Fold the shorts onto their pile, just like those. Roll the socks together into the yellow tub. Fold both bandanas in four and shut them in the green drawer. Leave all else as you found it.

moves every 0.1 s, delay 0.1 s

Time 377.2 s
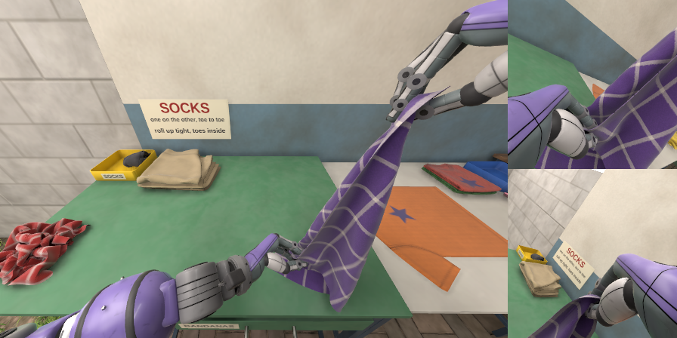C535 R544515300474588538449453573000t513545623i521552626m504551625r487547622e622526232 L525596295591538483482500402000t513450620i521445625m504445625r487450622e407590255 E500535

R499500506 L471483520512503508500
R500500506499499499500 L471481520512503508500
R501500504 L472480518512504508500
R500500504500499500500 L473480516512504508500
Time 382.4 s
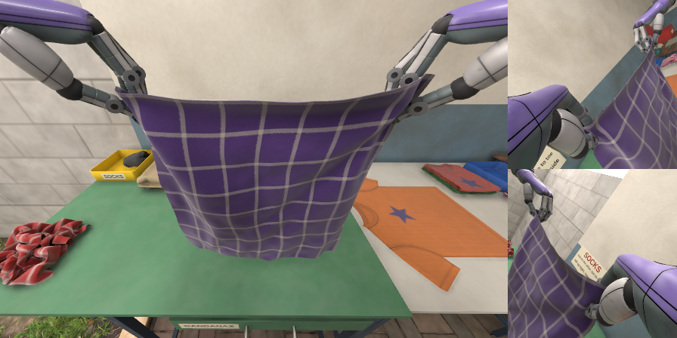C535 R543515302471591529436459565000t513545623i521552626m504551625r487547622e621525238 L459515303529591529435541436000t513450620i521445625m504445624r487450621e374519240 E500535

hold
hold
hold
hold
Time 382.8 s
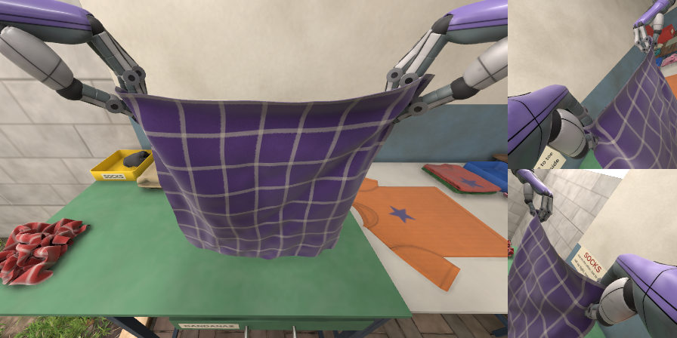C535 R543515302471591529436459565000t513545623i521552626m504551625r487547622e621525238 L459515303529591529435541436000t513450620i521445625m504445624r487450621e374519240 E500535

hold
hold
R499501490499499499500 L499500489499501501500
R499501480498497498500 L499501479499503502500
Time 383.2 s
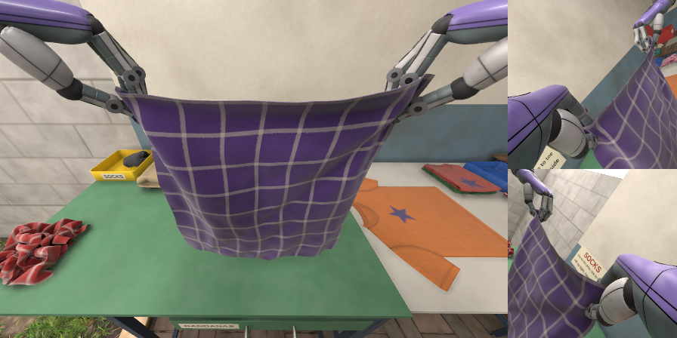C535 R543515302471591529436459565000t513545623i521552626m504551625r487547622e621525238 L459515303529591529435541436000t513450620i521445625m504445624r487450621e374519240 E500535

R499502477499496498500 L499502477499503502500e497507493
R499503479499496499500 L499503480498503502500
R499504484498497499500 L499504484498504501500
R499505488498497498500 L500505487499504501500
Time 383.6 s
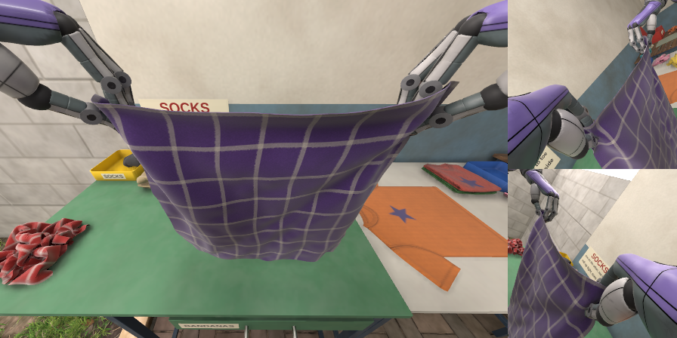C535 R543516293472592526432462562000t513545623i521552626m504551625r487547622e622526233 L459516294528593525431538438000t513450620i521445625m504445624r487450621e373521237 E500535

R499506491498496498500 L500506491498503502500
R500506494498496498500 L499506495498503502500
R500508498 L500508499
R500510501 L500510501
